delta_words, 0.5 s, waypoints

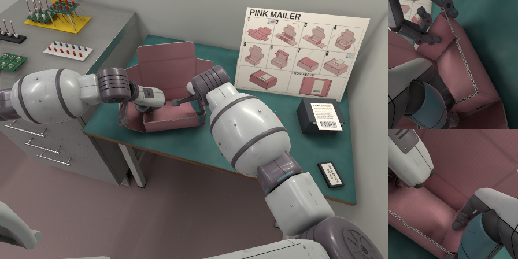R 13 682 560, 6 100 -3, -21 4 98, 35, tips 22 19 153, 23 95 155, 9 54 93. L -172 715 597, -27 90 35, -92 -13 -38, 0, tips 18 -46 153, 25 -63 155, 9 -56 79. Base. Camera 740, 0 82 58, 100 0 0

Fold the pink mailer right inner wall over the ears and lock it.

R right 10 down 10 away 4 cw 1 tipright 2 close 1t499504501i495503499m500501499 L left 4 down 23 near 4 tipnear 2 cw 1 tipleft 2t506471489i506529486m500501500 B500500500
